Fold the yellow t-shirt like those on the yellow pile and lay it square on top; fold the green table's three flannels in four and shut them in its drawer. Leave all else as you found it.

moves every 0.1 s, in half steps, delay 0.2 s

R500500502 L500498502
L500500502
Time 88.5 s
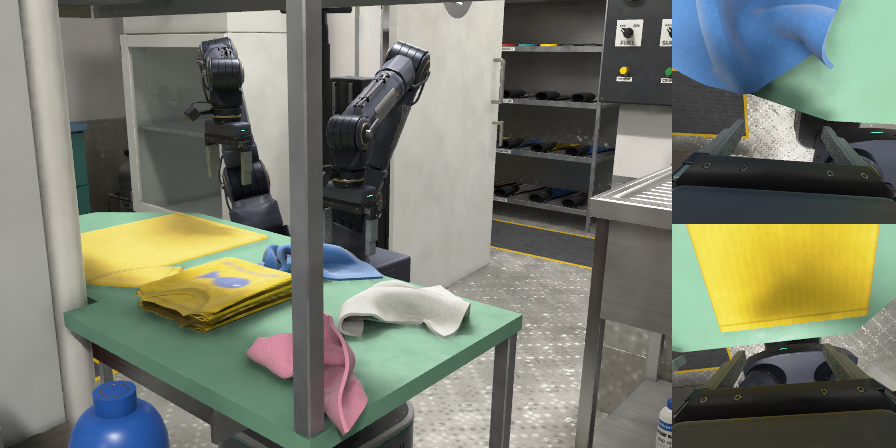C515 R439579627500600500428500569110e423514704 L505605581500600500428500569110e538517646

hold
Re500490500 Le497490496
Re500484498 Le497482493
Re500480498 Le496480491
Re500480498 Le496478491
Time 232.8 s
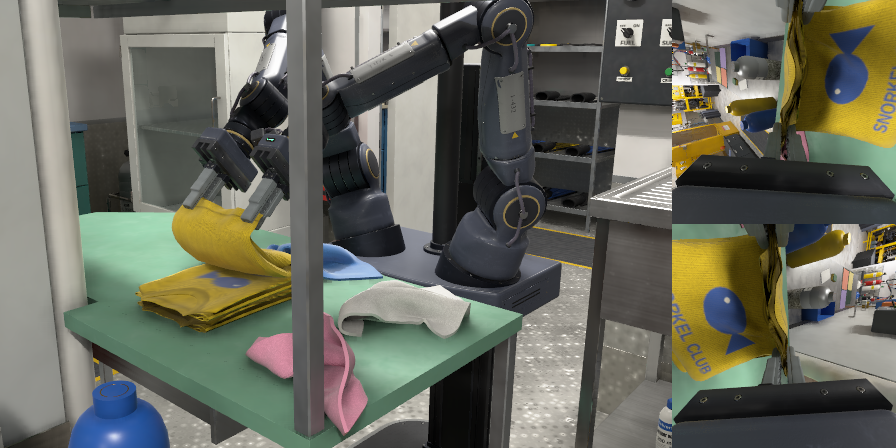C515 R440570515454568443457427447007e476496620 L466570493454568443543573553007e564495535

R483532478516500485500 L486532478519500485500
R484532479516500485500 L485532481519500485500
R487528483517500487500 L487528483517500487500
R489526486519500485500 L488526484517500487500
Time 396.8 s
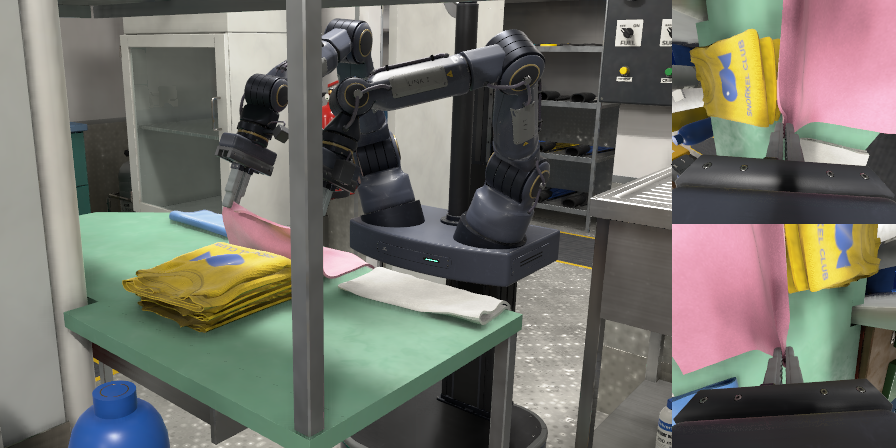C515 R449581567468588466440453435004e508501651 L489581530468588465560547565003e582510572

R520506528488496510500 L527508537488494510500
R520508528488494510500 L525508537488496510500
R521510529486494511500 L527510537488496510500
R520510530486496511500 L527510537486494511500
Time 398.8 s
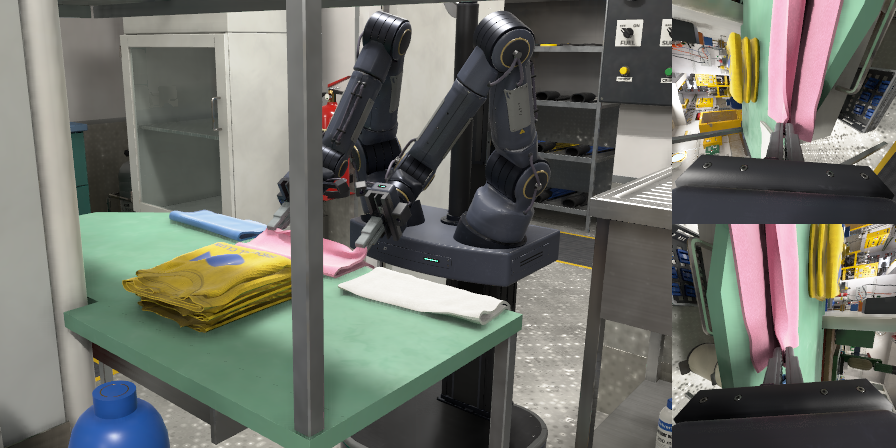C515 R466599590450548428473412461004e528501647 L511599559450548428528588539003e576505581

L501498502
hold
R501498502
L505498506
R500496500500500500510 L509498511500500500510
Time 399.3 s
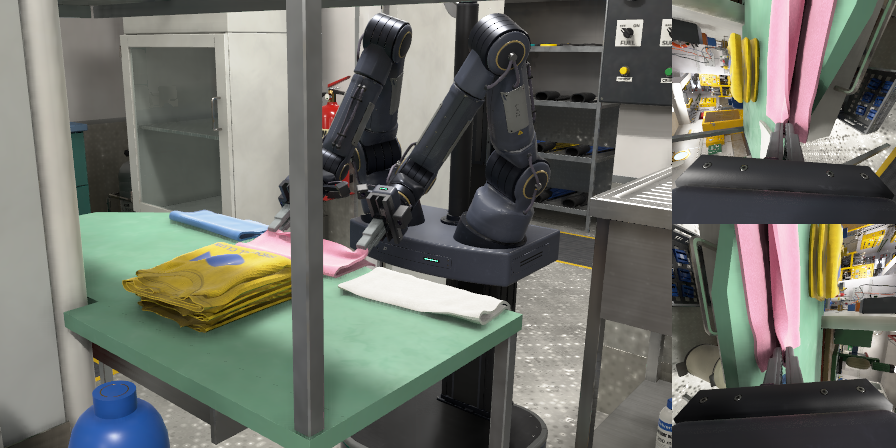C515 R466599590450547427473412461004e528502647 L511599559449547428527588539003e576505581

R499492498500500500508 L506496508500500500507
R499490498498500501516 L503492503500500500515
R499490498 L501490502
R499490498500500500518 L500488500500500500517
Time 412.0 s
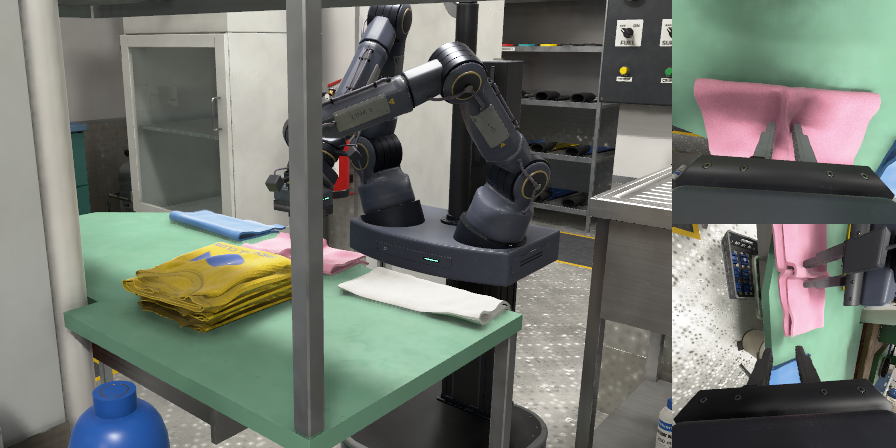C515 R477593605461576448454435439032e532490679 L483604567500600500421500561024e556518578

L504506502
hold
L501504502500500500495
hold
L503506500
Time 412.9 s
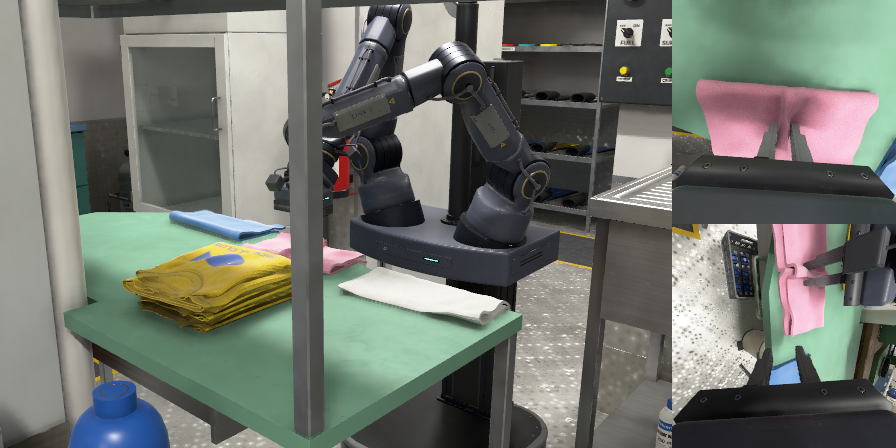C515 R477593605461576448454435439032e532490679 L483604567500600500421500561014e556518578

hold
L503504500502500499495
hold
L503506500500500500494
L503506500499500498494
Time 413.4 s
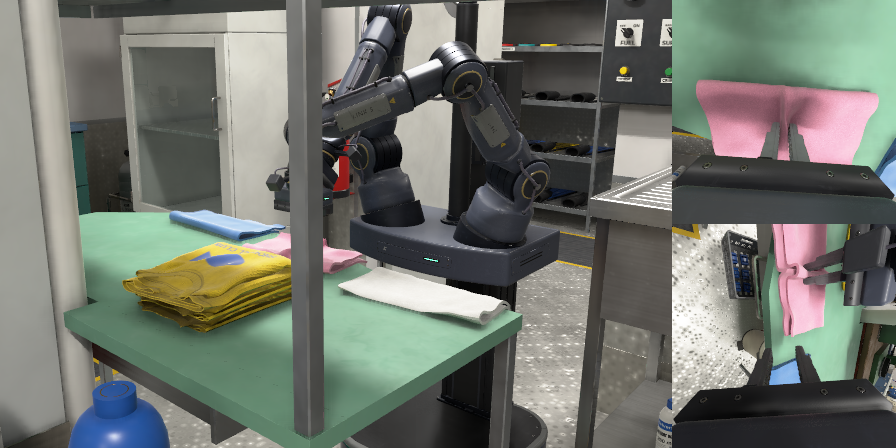C515 R477593605461576448454435439032e532490679 L483604567500600500421500561012e556518578

L503506500499500498495
L503506500500500500495
L503506500500500500495
hold
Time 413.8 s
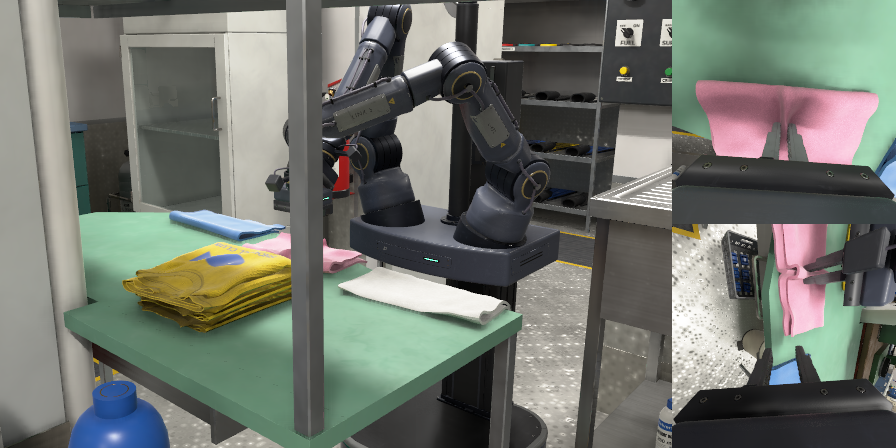C515 R477593605461576448454435439032e532490679 L483604567500600500421500561010e556518578

hold
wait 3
L504500502
L504492502
L504482502
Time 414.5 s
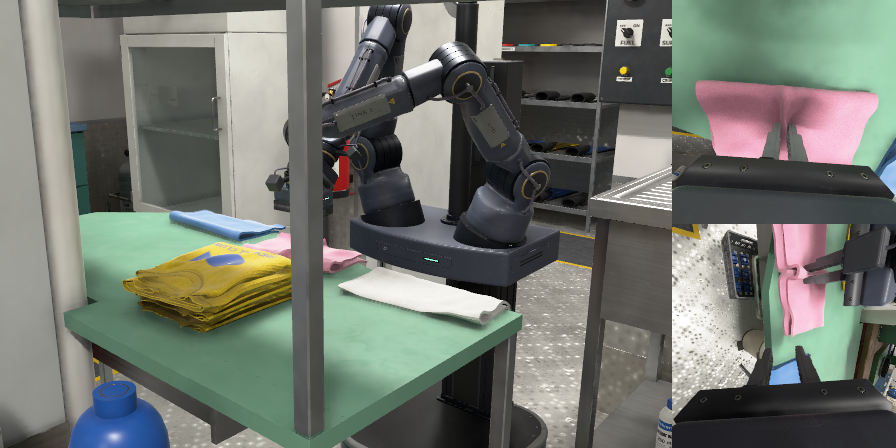C515 R477593605461576448454435439032e532490679 L483603567500600500421500561009e556518578

L501474502
L501468502
L503462503
L503458503
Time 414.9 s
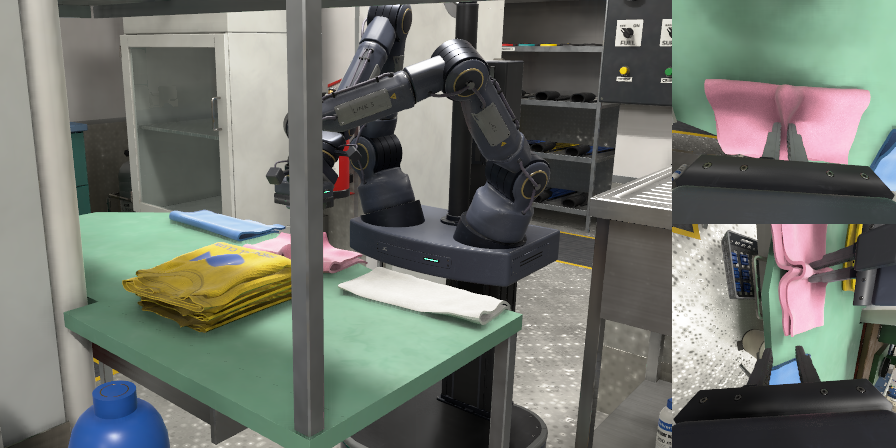C515 R477593605461576448454435439032e532490679 L483600567500600500421500561009e557517579

L503458503
L503460503
L503458503
L503458503
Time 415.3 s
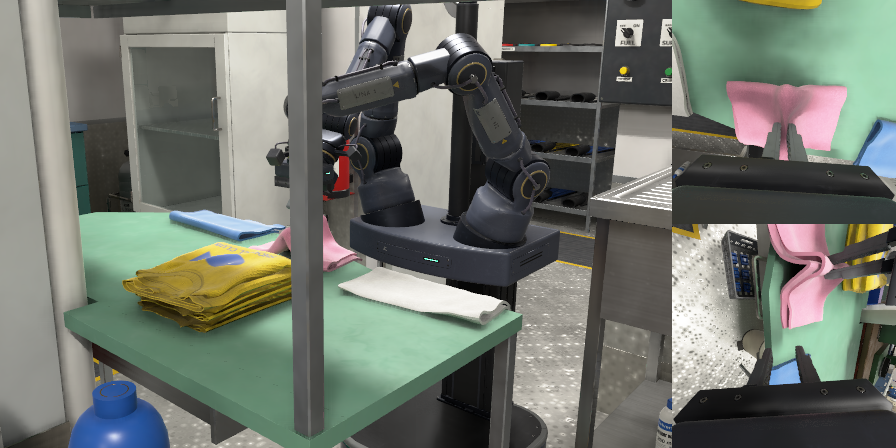C515 R477593605461576448454435439032e532490679 L484590568500600500421500561009e559514580

L504460505
L506462508
L508460509
L506460511
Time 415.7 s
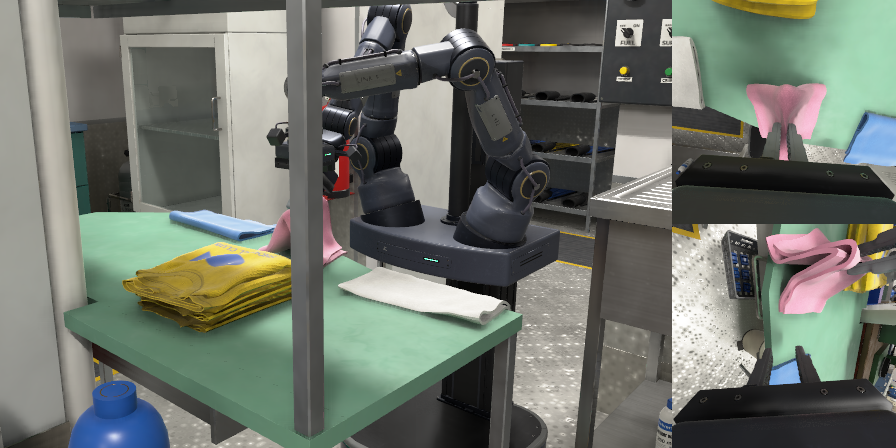C515 R477593605461576448454435439032e532490679 L484582568500600500421500561009e560512582

L507464512
L508468509
L506472508
L505478506
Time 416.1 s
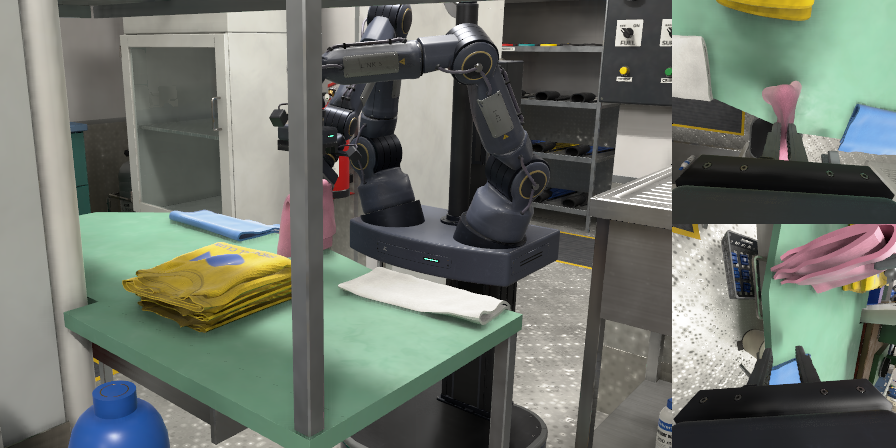C515 R477593605461576448454435439032e532490679 L486573570500600500421500561009e563509584

L504484505
L503490503
hold
hold
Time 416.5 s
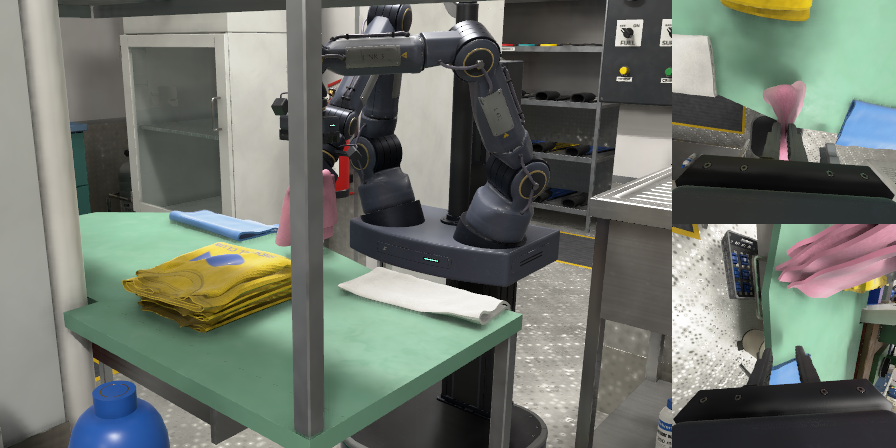C515 R477593605461576448454435439032e532490679 L486570571500600500421500561009e564508585

hold
hold
hold
hold
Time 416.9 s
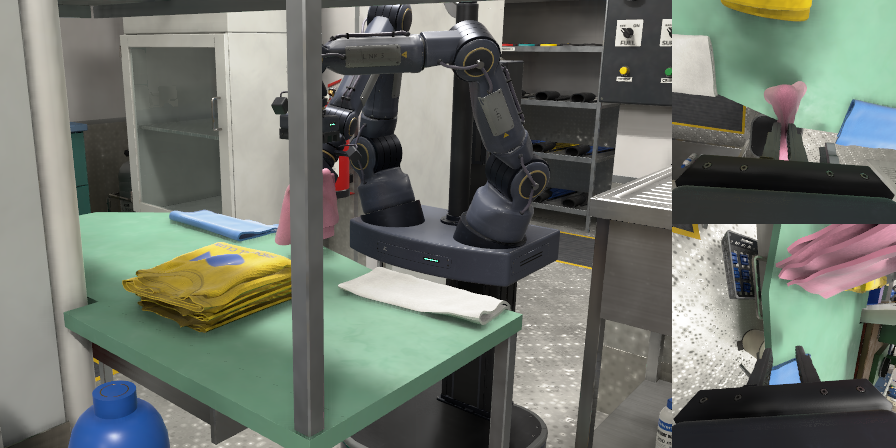C515 R477593605461576448454435439032e532490679 L486570571500600500421500561009e564508585

hold
hold
hold
hold
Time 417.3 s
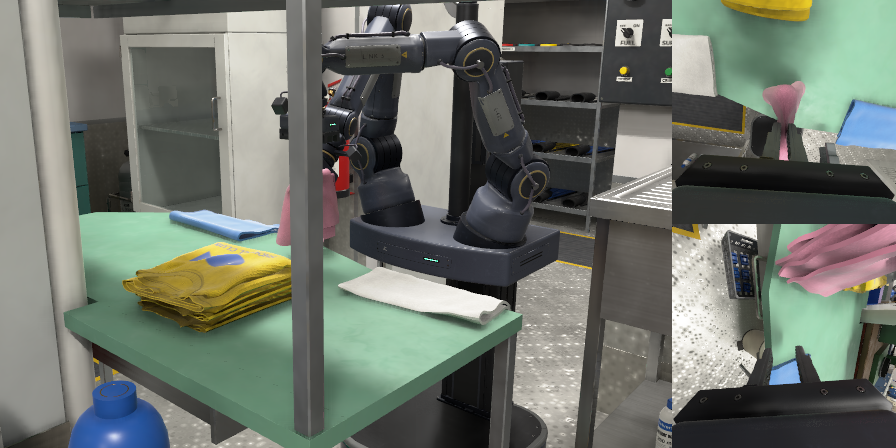C515 R477593605461576448454435439032e532490679 L486570571500600500421500561009e564508585

B499500500
B493500500
B482499500
B469498500
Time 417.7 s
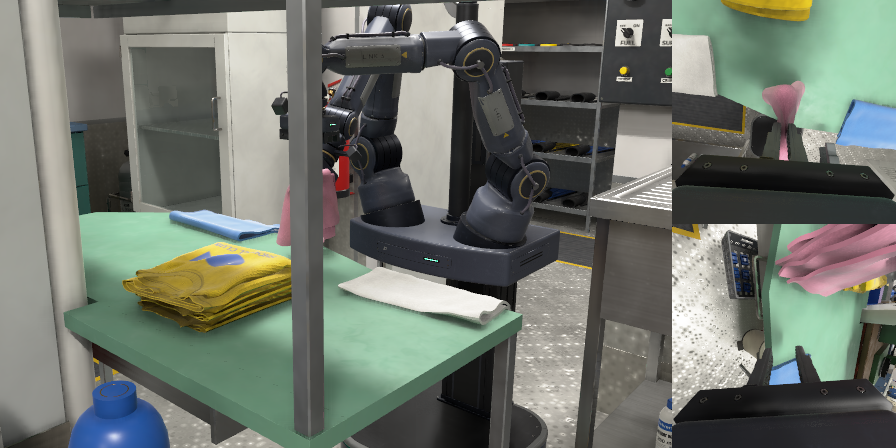C515 R477593605461576449454435439032e532490679 L487570571500600500421500561009e564508585

L505496506 B457497500
B448497500
B441497500
B438496500
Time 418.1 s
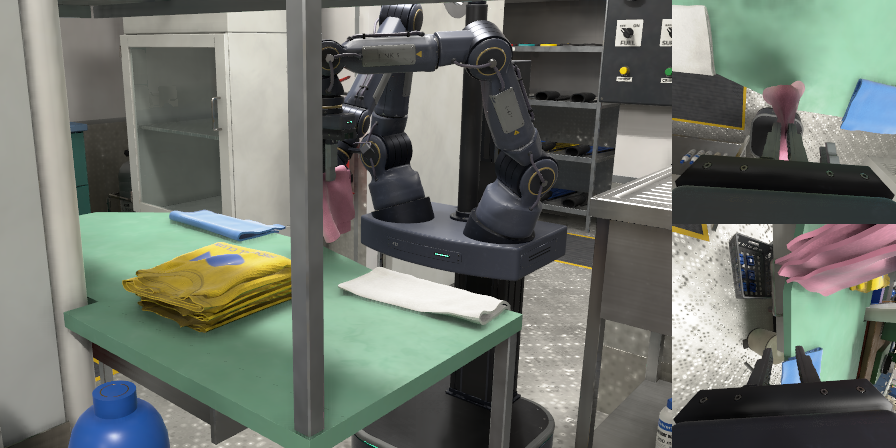C515 R489593620461576448454435439032e543490694 L498570586500600500421500561009e576508600

B438496500
B441497500
B447497500
B455497500
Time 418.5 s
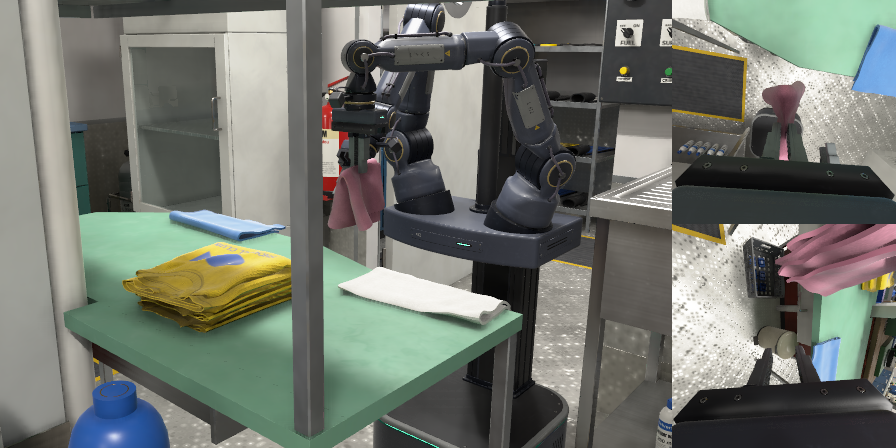C515 R504593639461576448454435439032e556490710 L513570605500600500421500561009e588508616

B466498500
B478499500
B490499500
hold
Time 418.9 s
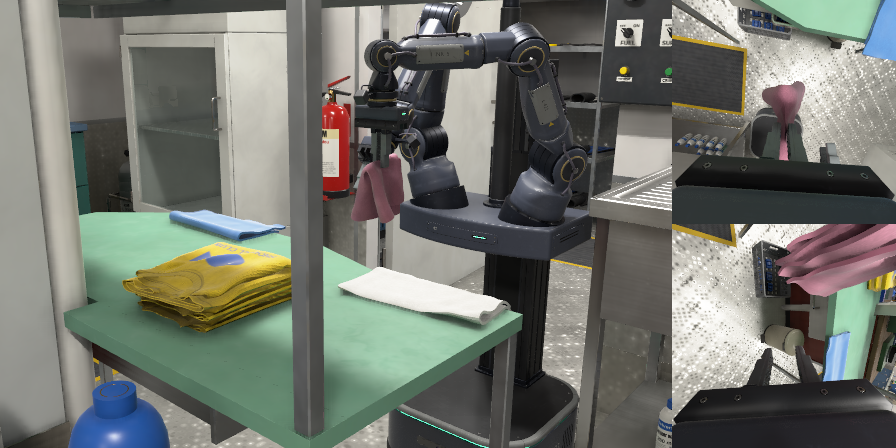C515 R515592653461576448454435439032e568490725 L524570619500600500421500561009e600508631

hold
hold
hold
hold
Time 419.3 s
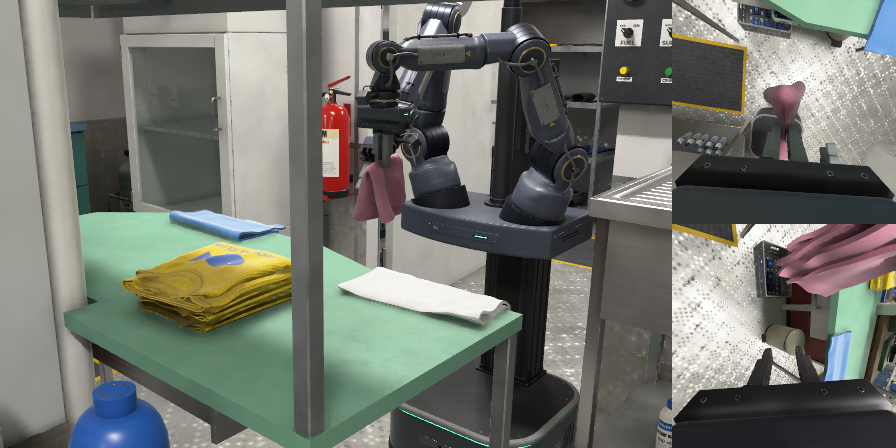C515 R515593653461576449454435439032e570490727 L525570619500600500421500561009e602508633

R494508492495498504500
R484520480491498508503
R475532466486496509500
R467538457482494512507
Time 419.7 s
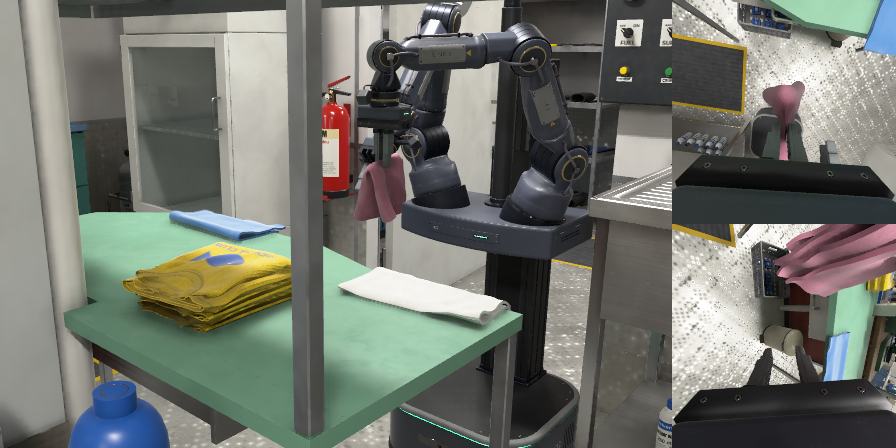C515 R514594652460574446456433440032e569491725 L525570620500600500421500561009e602508633

R460548448477494516500
R459552440474494516500
R464554431474492516500
R473550426476492515500
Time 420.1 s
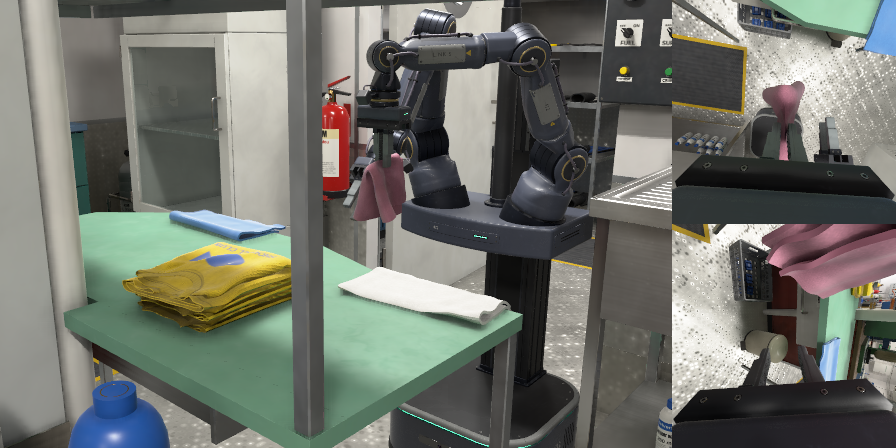C515 R506604642455561435466421449039e563496705 L525570620500600500421500561009e602508633

R483548421476494515500
R487544415477496513500
R491542412479496512500
R490540415479494512500
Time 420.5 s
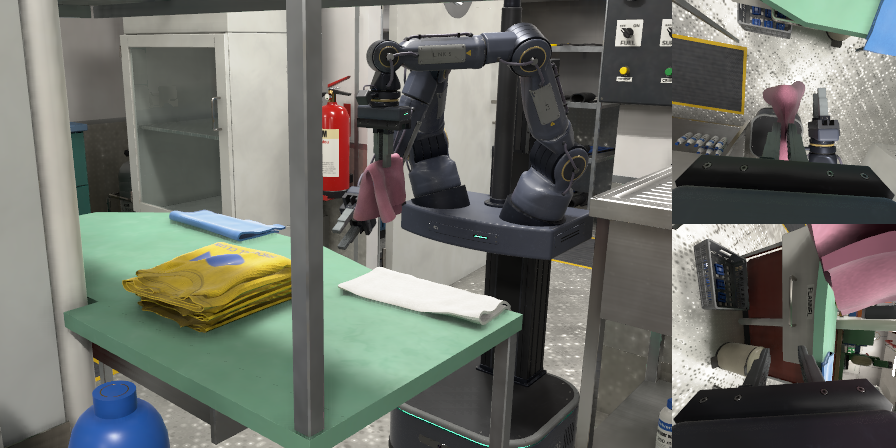C515 R500616622452542423478409465039e558520674 L525570619500600500421500561009e602508633

R490540415479494512500
R489538416479496512500
R487534423480496511500
R483524434485498510500
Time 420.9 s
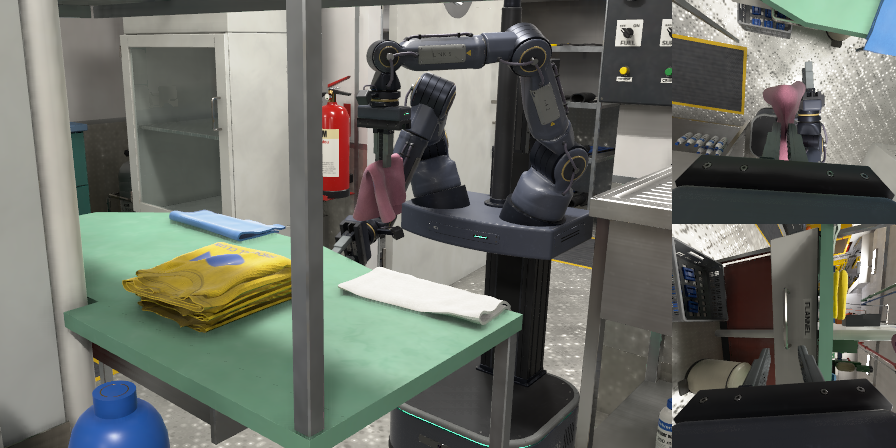C515 R497626603452525416487403478039e557540662 L525570619500600500421500561009e602508633

R481512451488500507500
R485506466491500505500
R492500481
hold
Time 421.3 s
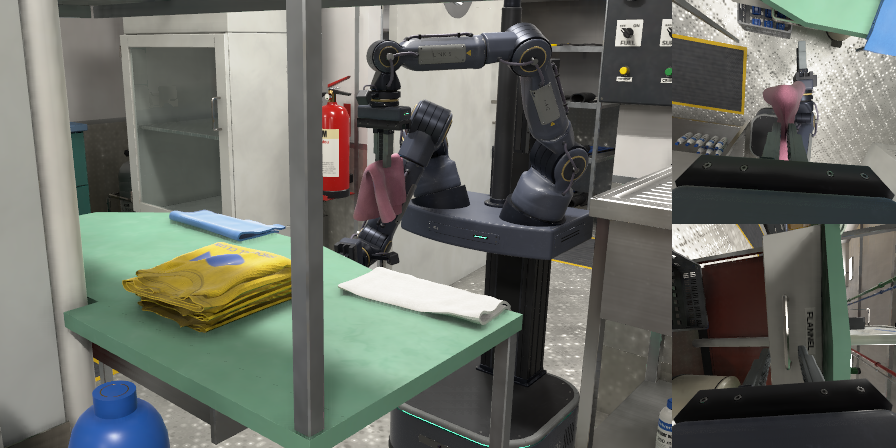C515 R493630592452514414493401488039e554552658 L525570619500600500421500561009e602508633

hold
R501498502
hold
R500498497 L506498495
R497498493 L512498490
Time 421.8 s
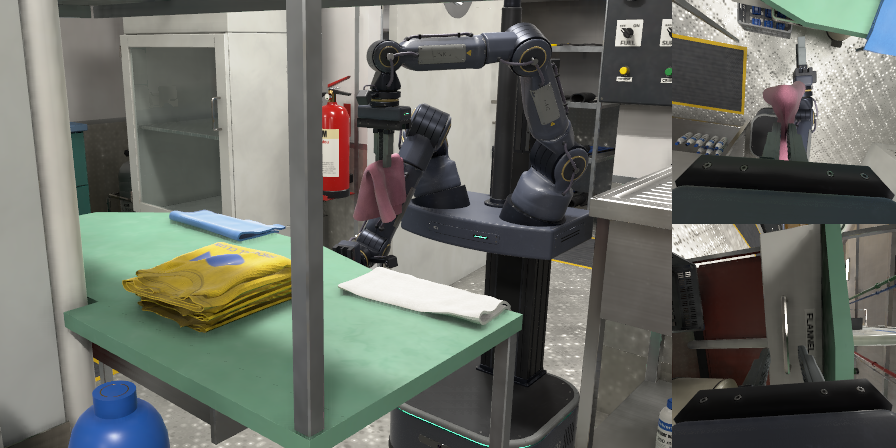C515 R492630591452514413493401488039e554553658 L525570619500600500421500561009e602508633

R496500488 L519498482500502500500
R493500485500500500497 L524496478
R493498482 L525496474500502500500
R493498482 L527496473
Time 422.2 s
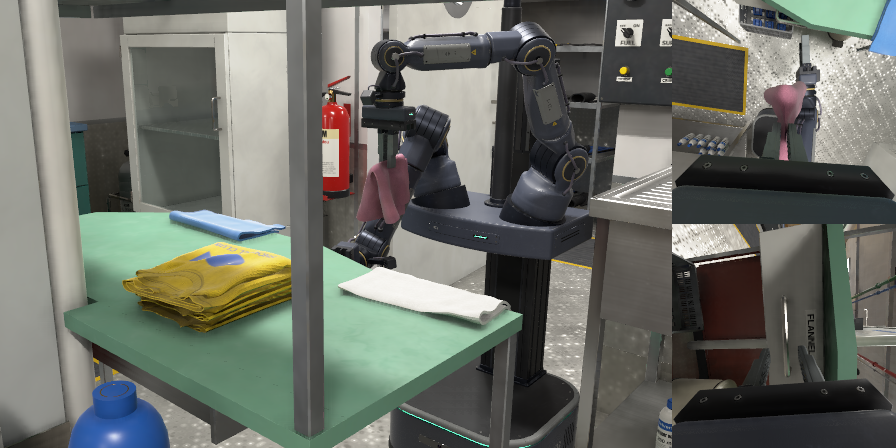C515 R491630588452514413493401488039e553554658 L528570615500600500422500562009e605507632

R492500481 L527496473500502500500
R490500482 L529496472500504500500
R490502482 L529496472
R492502484500498500496 L527498473499502498500
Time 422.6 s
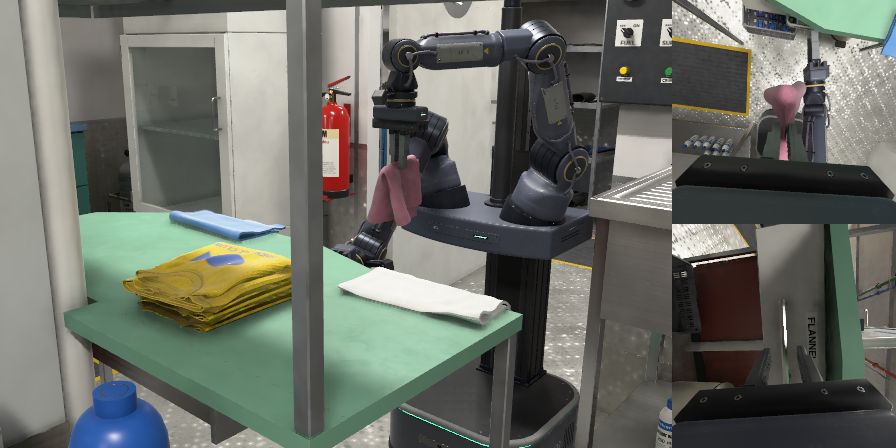C515 R489630584452514413493401488036e552555658 L533569610500600500423500563009e608506630

R492502484 L527496473499502498500
R491500486 L524496475500502500500
R493500488 L520498481500502500500
R495500491 L514498489
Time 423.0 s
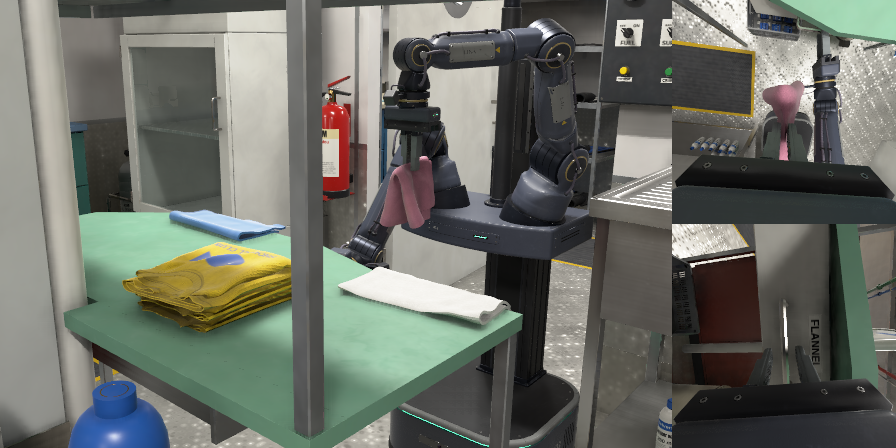C515 R487631580453514413493401488032e551557657 L539569603500600500424500565009e613506629

L506498495
L503498500
hold
hold
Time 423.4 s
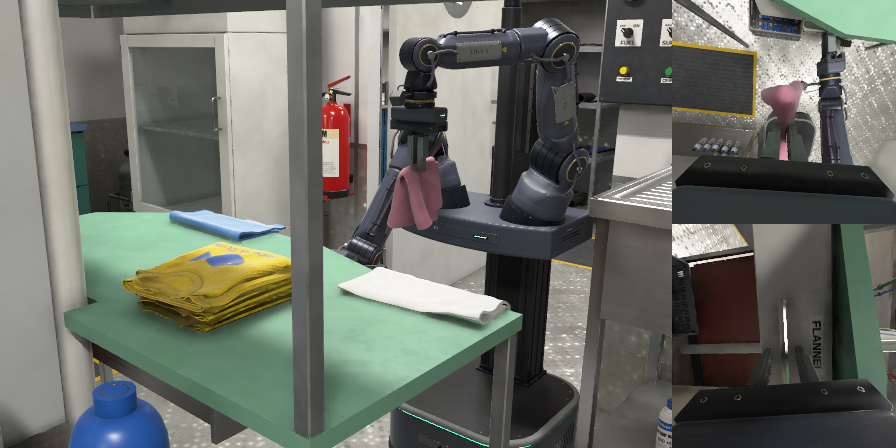C515 R486631579453514413493401488032e550559657 L541569600500600500424500565009e615506628

R501498502500500500490
hold
hold
hold
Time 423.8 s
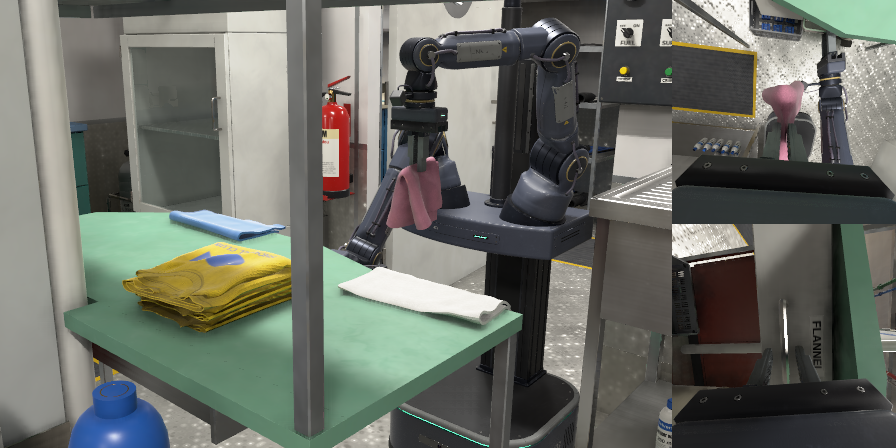C515 R486631579453514413493401488032e550559657 L541569600500600500424500565009e615505628

R500498503498500501491
hold
hold
R501498502500500500494
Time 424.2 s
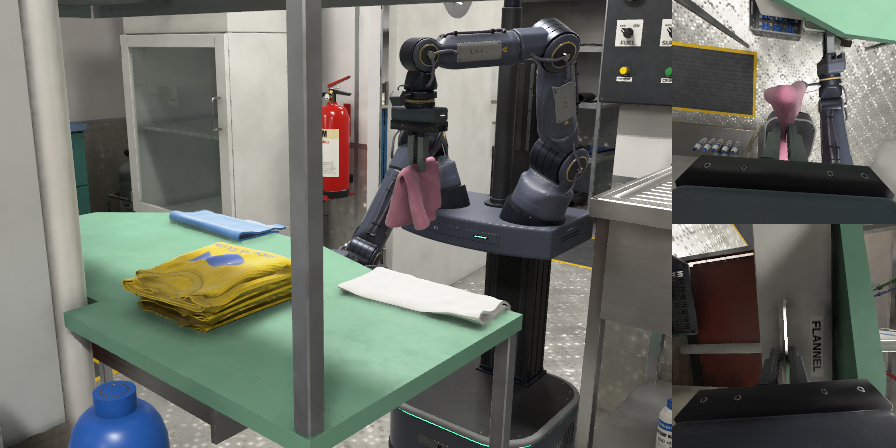C515 R486631579452513413494401488013e550559657 L541569600500600500424500565009e615505628

hold
R501500502502500499495
R501500502502500499495
R501500502501500502495
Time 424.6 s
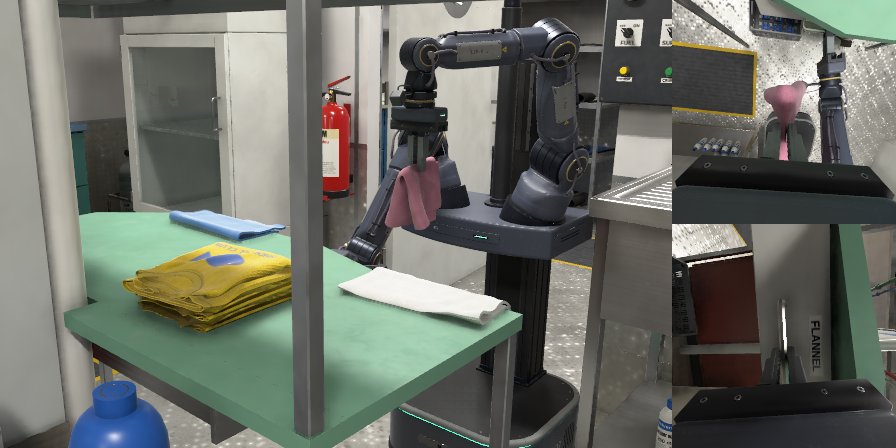C515 R486631579453514413493401488010e549559657 L541569601500600500424500565009e615505628

hold
hold
hold
hold
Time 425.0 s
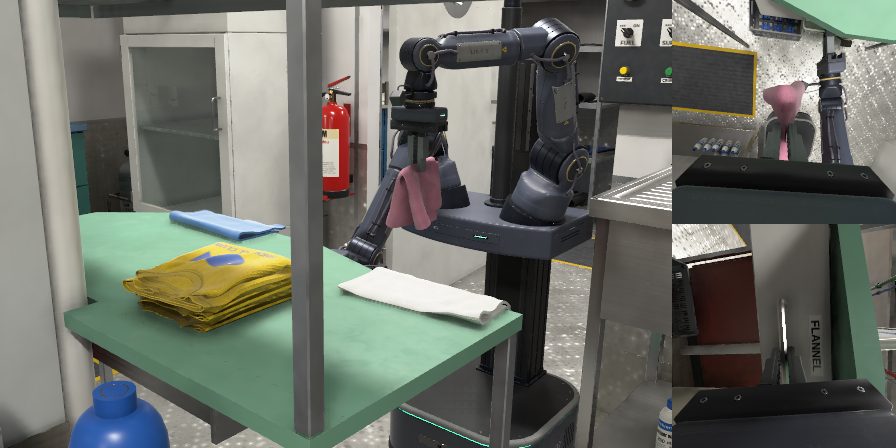C515 R486631579452513413493401489010e549559657 L541569601500600500424500565009e615506628

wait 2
R504500505
R506500508
R509500511501500502500
R511500514
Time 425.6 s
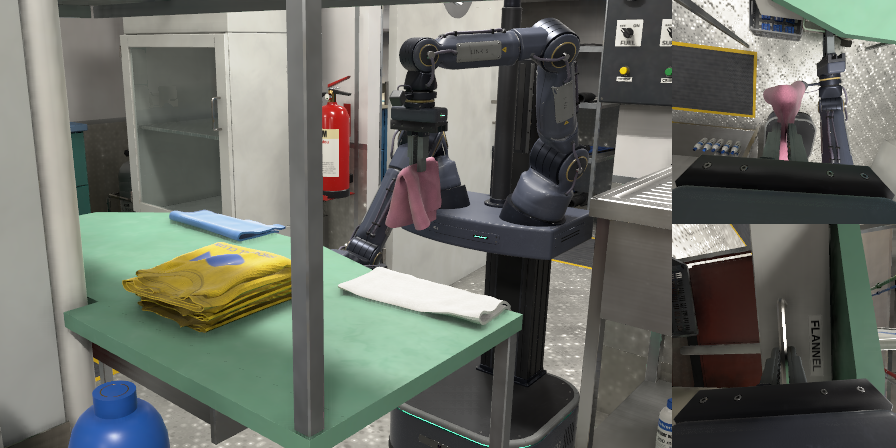C515 R486631579452513413493401489010e549559657 L541569600500600500424500565009e615506628

R513500516
R513500516
R511500514
R510500512
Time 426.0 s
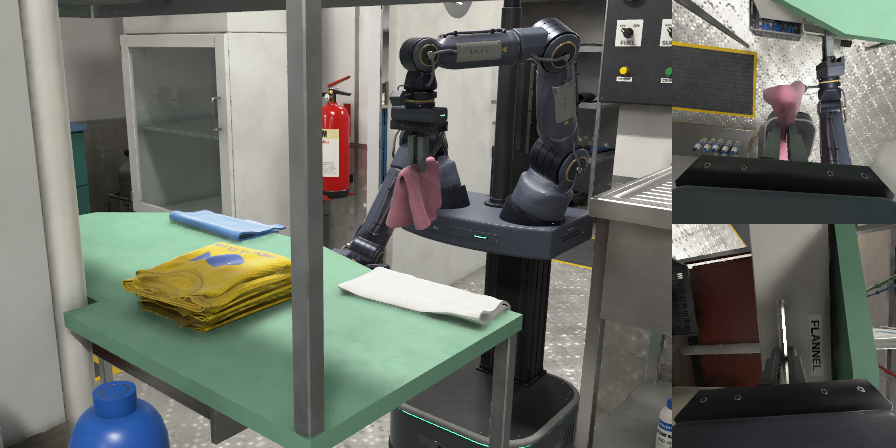C515 R488631581452513413493401489010e551558657 L541569601500600500424500565009e615505628

R509500511501500502500
R509500511
R510500512
R510500512
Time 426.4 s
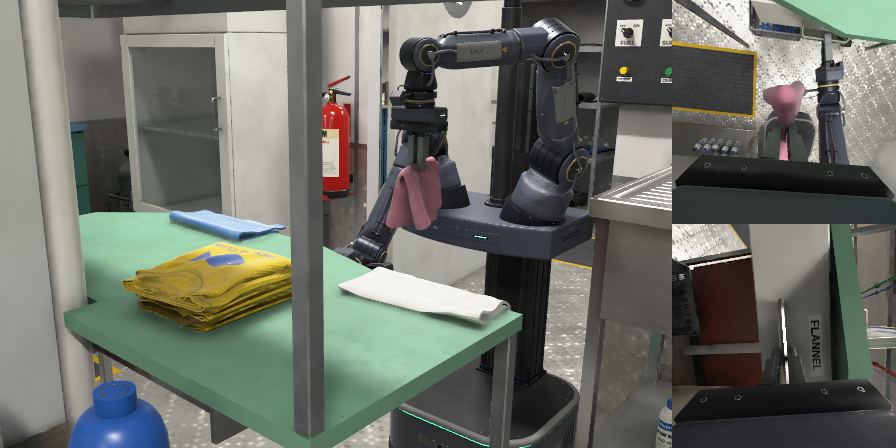C515 R490631583452513413493401490010e552557657 L541569600500600500424500565009e615505628

R509500511
R509500511
R509500511502500499500
R509500511
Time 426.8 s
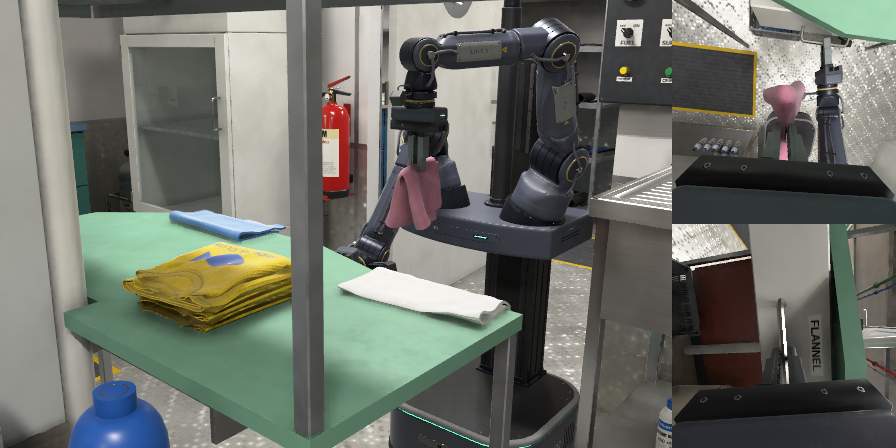C515 R492631585452513413493401490010e553556657 L541569600500600500424500565009e615505628

R510500512501500502500
R510500512
R509500511
R509500511
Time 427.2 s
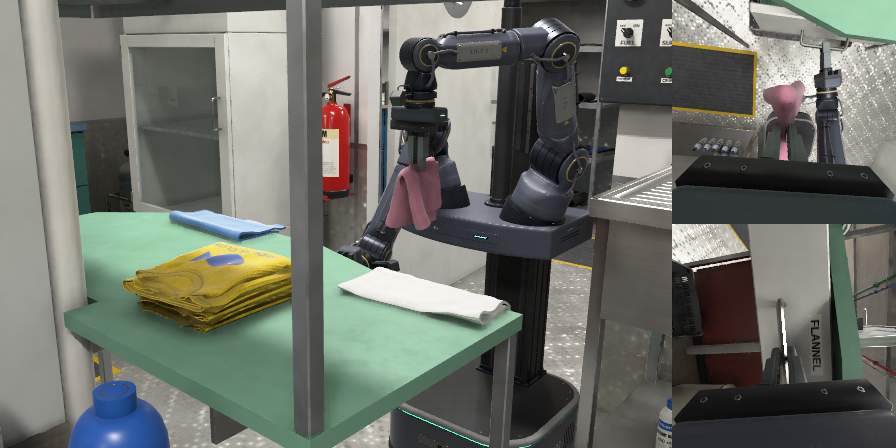C515 R493631586452513413492401490010e554555657 L541569600500600500424500565009e615505628

R510500512
R510500512
R509500511
R509500511
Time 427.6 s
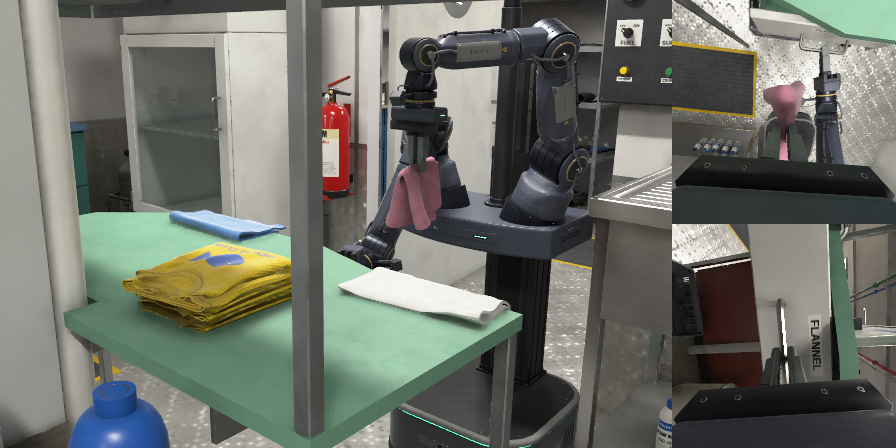C515 R495631588452513413492401490010e555554657 L541569600500600500424500565009e615505628

R509500511
R509500511
R509500511
R510500512
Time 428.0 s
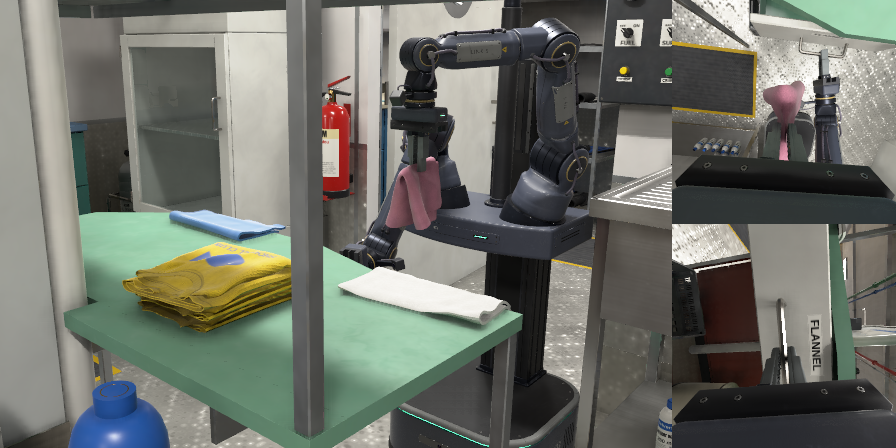C515 R497631590452513413492401490010e556554657 L541569600500600500424500565009e615505628

R510500512
R509500511
R509500511
R509500511
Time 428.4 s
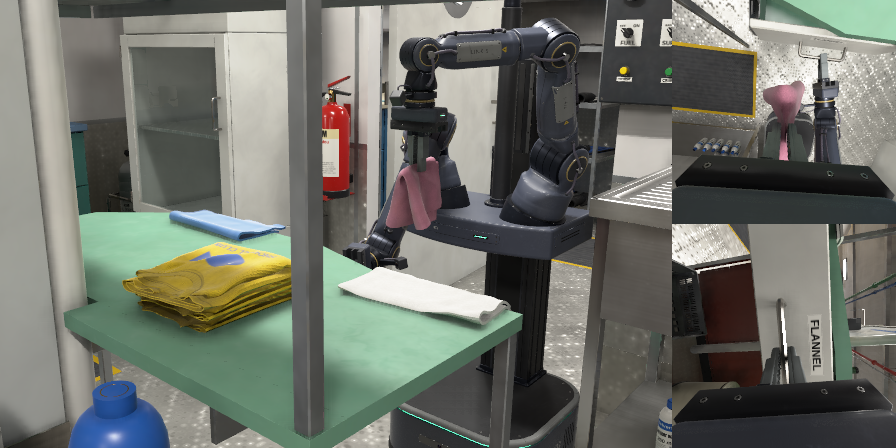C515 R498631592452513413492401490010e557553657 L541569600500600500424500565009e615505628

R509500511
R509500511
R510500512
R510500512
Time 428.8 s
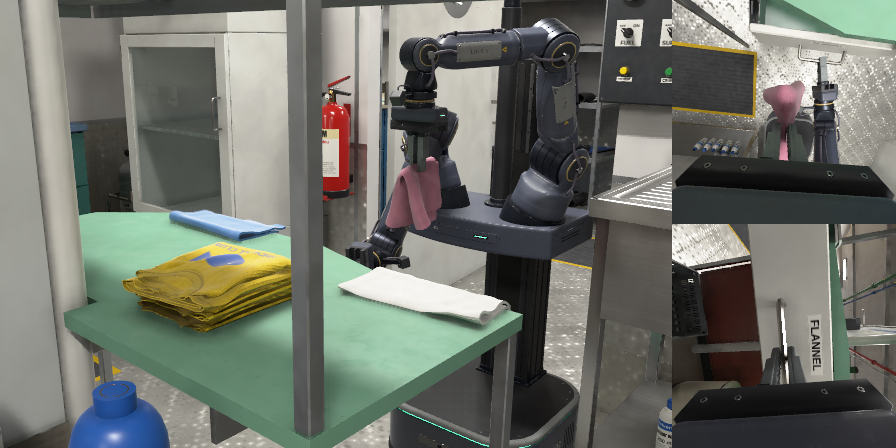C515 R500631594452513413492401490010e559552658 L541569600500600500424500565009e615505628

R509500511
R509500511
R509500511
R510500512500500500500
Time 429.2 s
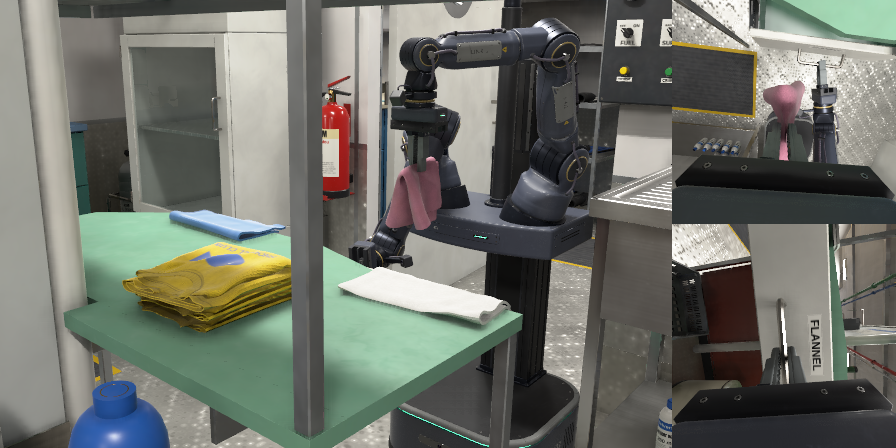C515 R502631595452513413492401490010e559552658 L541569600500600500424500565009e615506628

R510500512
R509500511
R509500511
R509500511
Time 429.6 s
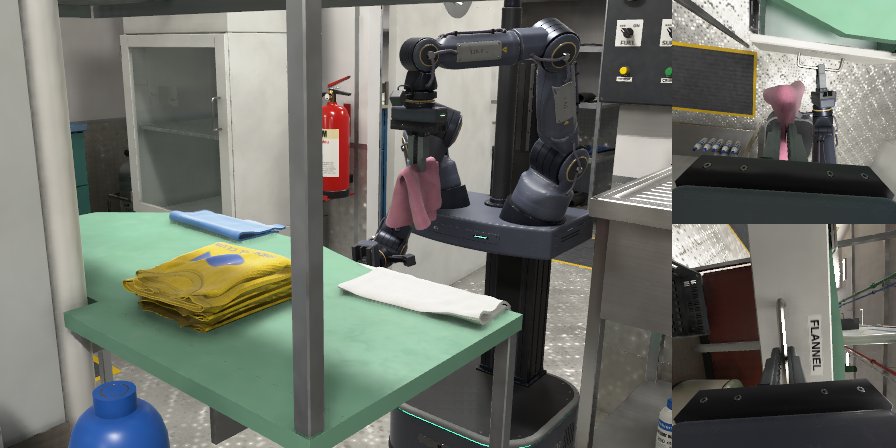C515 R503631597452512413492401490010e561552658 L541569600500600500424500565009e615506628

R509500511
R509500511
R509500511
R509500511
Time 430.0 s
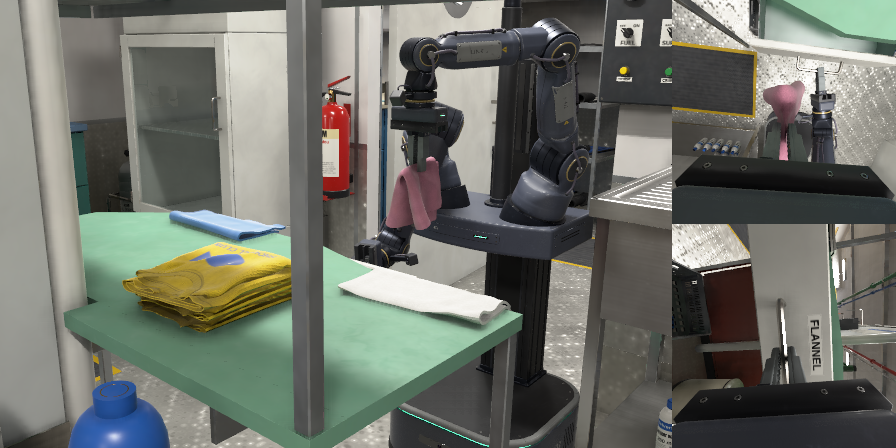C515 R505631599452512413492401490010e562551658 L541569600500600500424500565009e615506628

R510500512
R510500512
R509500511
R509500511
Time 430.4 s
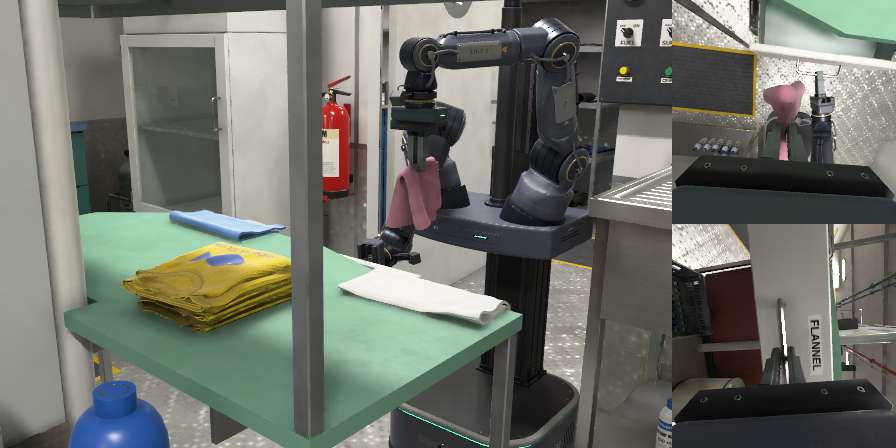C515 R507631601452512413492401491010e563551658 L541569600500600500424500565009e615506628

R509500511
R509500511
R509500511
R510500512
